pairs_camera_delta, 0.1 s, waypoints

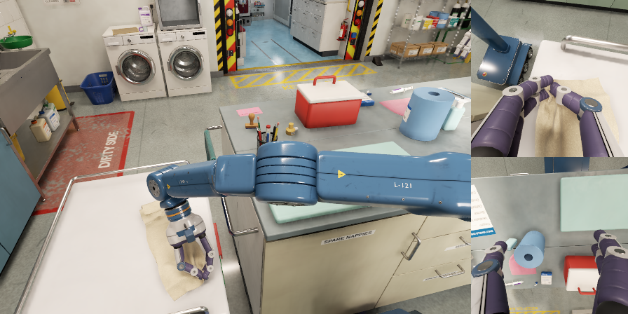R 748 -322 826, 3 80 59, -98 15 -15, 126, tips 0 -75 146, 12 74 147, -12 74 147. L -80 278 660, 35 93 9, -90 36 -25, 0, tips 0 7 144, 12 -3 146, -12 -5 147. Camera 676, -3 -80 -59

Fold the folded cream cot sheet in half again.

R: position x=+0 y=-1 z=+0 rotation rx=+0.1 ry=+0.0 rz=+0.0 | L: position x=+0 y=+0 z=-1 rotation rx=+0.0 ry=+0.0 rz=+0.0 thumb thumb_x=+0 thumb_y=+10 thumb_z=-1 index index_x=+0 index_y=-12 index_z=-1 middle middle_x=+0 middle_y=-12 middle_z=-2
